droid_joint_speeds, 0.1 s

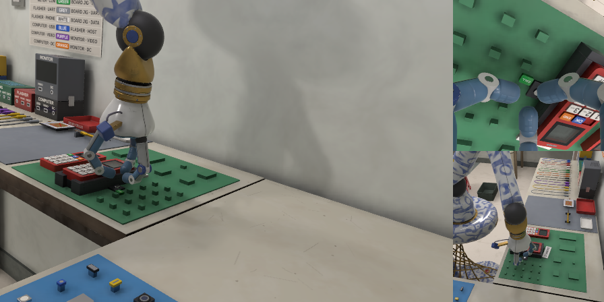R joints 9 31 -36 115 35 48 -149, 396 -222 886, 5 13 -99, 14 98 14, 18, tips 0 -17 133, 15 9 133, -15 8 132. Torso joints 519. Base. Camera -83 -678 1122, 86 45 -24, 49 -86 13

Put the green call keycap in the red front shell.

[0.01, 0.00, 0.00, 0.00, 0.00, 0.00, -0.01, 0.87, 0.000, 0.000, 0.000, 0.000, 0.000, 0.000, 0.000, 0.000, 0.000, 0.000, 0.000, 0.000, 0.00]
